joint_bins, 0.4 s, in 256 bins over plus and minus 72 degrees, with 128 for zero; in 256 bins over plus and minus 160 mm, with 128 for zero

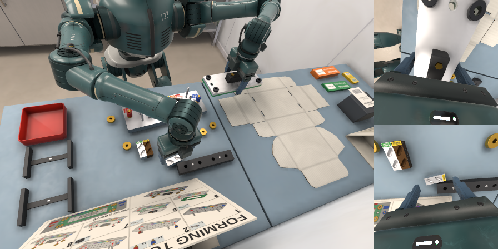R joints 104 13 -99 55 -75 92 41, 583 -86 908, 0 2 -100, -2 100 2, 82. L joints 122 53 -104 109 -68 96 -39, 411 232 959, 0 1 -100, 100 -6 0, 88. Torso joints 253. Base. Camera 769 -238 1440, -43 36 -83, 45 88 16

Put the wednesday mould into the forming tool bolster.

125 130 127 132 126 124 129 171 128 128 128 128 128 128 128 170 128 128 128 128
